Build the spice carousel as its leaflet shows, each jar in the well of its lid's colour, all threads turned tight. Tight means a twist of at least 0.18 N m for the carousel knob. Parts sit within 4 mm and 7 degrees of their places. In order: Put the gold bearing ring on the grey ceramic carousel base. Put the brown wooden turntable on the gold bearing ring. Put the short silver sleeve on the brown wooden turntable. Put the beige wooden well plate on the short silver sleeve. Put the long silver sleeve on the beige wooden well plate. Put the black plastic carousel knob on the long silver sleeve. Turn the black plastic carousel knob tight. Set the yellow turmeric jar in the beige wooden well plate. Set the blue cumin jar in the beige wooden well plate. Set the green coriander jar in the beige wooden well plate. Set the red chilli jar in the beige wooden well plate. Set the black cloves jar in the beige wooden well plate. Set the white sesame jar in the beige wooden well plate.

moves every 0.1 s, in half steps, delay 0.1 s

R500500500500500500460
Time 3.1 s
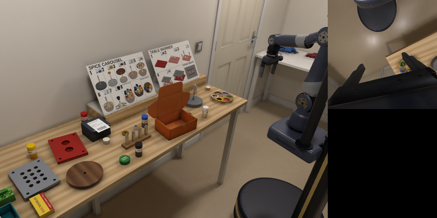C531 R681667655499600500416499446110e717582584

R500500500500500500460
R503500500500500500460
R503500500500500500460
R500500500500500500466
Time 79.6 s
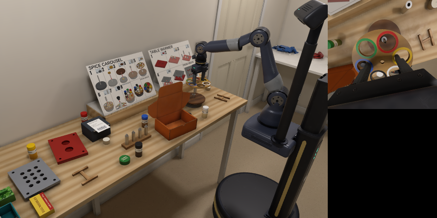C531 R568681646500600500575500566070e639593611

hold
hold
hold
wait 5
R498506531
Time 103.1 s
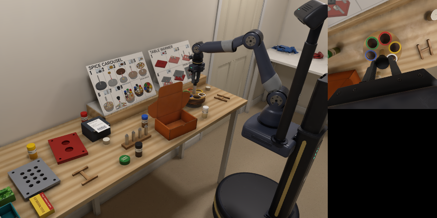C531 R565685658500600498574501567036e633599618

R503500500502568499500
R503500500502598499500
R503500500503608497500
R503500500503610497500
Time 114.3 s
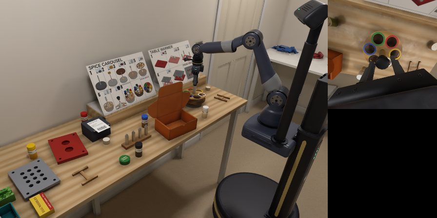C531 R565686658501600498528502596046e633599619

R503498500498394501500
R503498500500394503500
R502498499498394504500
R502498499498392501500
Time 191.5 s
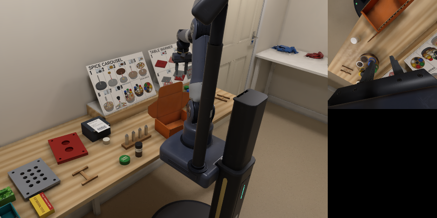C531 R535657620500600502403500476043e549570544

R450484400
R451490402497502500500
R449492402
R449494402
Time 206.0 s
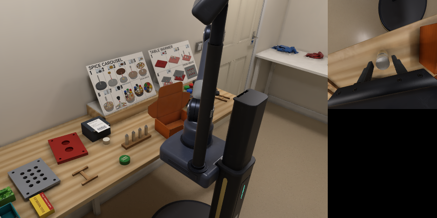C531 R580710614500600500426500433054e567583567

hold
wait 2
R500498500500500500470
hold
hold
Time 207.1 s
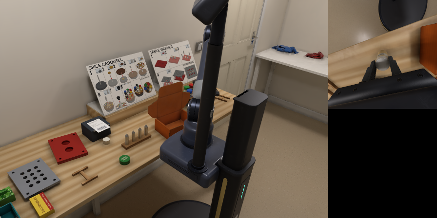C531 R580711614500600500426500433036e567583568

R499432508500490500500
R498412523500484500500
R499410538500478500500
R499414554500476500500
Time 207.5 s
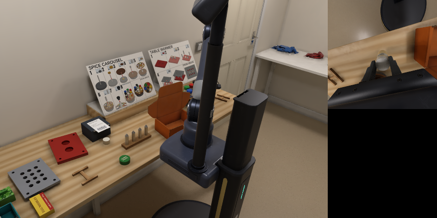C531 R580700615500600500430500428036e565578560

R500426567500478500500
R497432579500478500500
R497444585500476500500
R498454592501476502500
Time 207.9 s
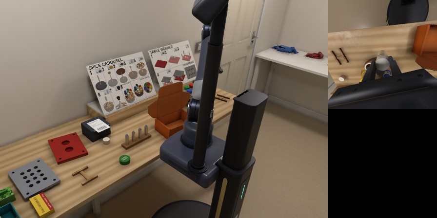C531 R579682628500600500444500417036e563578561

R498472592501478502500
R497492582500480500500
R499516562502482499500
R499542533503484500500
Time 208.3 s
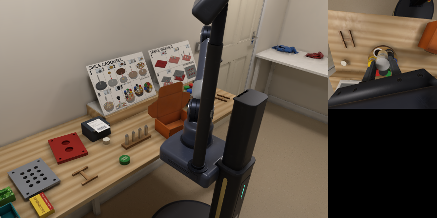C531 R578674650500600499461499408036e564586573

R499556511503486500500
R501556502500488500500
R500542497500490500500
R500518497
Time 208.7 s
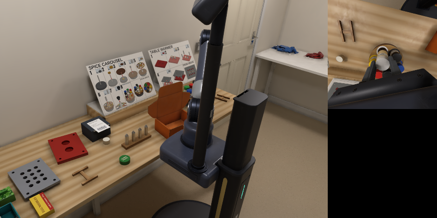C531 R578683655500600500471500404036e565592579

hold
hold
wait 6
R500506500
R500512500
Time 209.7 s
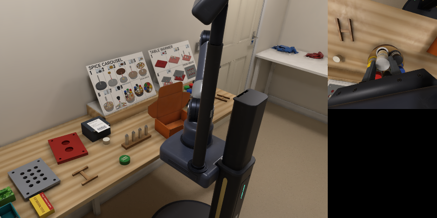C531 R578687655500600500474500404036e565593580

R502514499
R502512499
R500514497
R499518498
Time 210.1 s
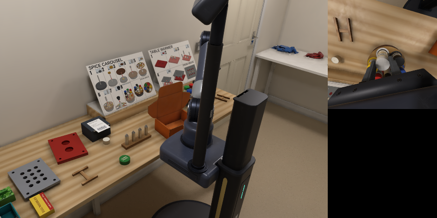C531 R579690655500600500474500404036e565594581

R499524498
R500530497
R500528497
R500520500
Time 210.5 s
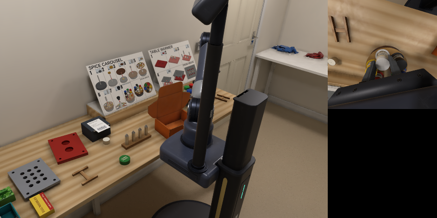C531 R578695655500600500474500404036e566596583

R499510498
hold
hold
R500500497500500500510
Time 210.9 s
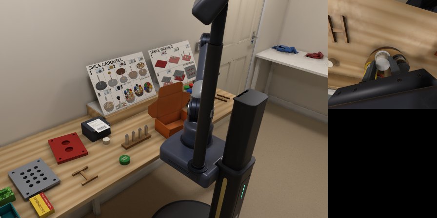C531 R578699655500600500473500404036e566597584

R500500497500500500507
hold
R500498500
R500484500
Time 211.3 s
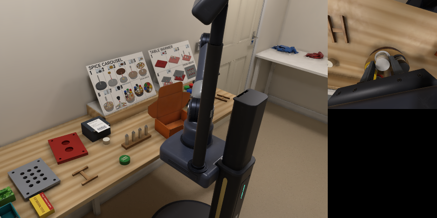C531 R578699655500600500474500404043e566597584

R499462498
R503442495
R511428488
R526432472
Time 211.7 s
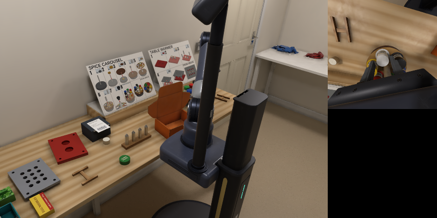C531 R578694655500600500474500404043e566594581

R543444455
R555462441
R561480433
R556494440
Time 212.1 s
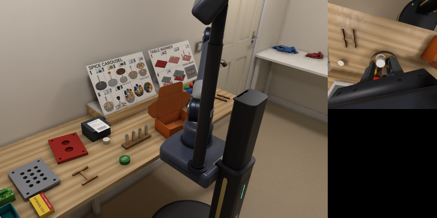C531 R586681648500600501474501404043e568586572

R544500453
R527502471
R511502485
hold
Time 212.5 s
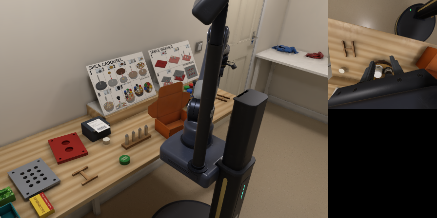C531 R598680636500600501474501404043e572582566

hold
hold
hold
hold
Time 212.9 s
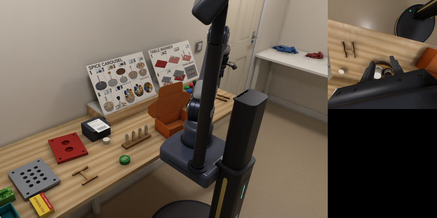C531 R598680636500600500474500404043e572582565

hold
hold
hold
hold
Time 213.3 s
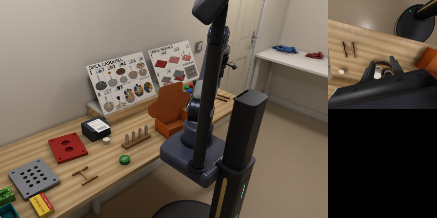C531 R598680636500600500474500404043e572582565

done
